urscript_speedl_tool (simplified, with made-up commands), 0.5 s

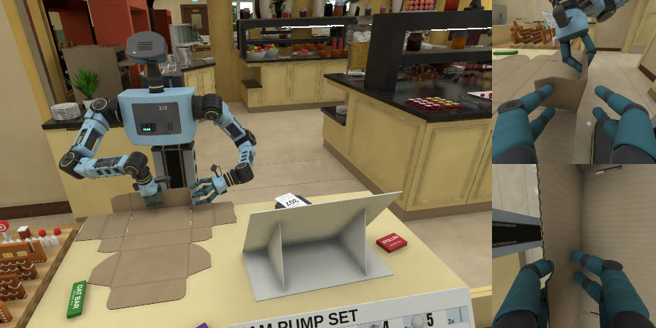R -381 656 1021, 11 94 32, 15 30 -94, 0, tips 18 -11 130, 19 3 129, -19 6 130, -19 -8 129. L -224 639 1041, -92 30 -26, -27 2 96, 58, tips 19 37 131, 19 -37 131, -19 -37 131, -19 37 131. Base. Camera 1491, -1 44 90, 100 3 0

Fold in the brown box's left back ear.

right: speedl(in_tool([0.000, 0.000, 0.001, -0.01, 0.00, 0.00]), a=5)
right: rq_move(255)
right: set_thumb([0.000, 0.000, 0.000])
right: set_index([0.000, 0.002, 0.002])
right: set_middle([0.000, 0.000, 0.000])
right: set_ring([0.000, 0.000, 0.000])
left: speedl(in_tool([0.028, -0.032, -0.095, -0.01, -0.08, -0.33]), a=5)
left: rq_move(184)
left: set_thumb([0.001, -0.027, 0.000])
left: set_index([0.000, 0.026, 0.001])
left: set_middle([0.000, 0.026, 0.000])
left: set_ring([0.000, -0.028, 0.000])
set_base([0.000, 0.000, 0.000])
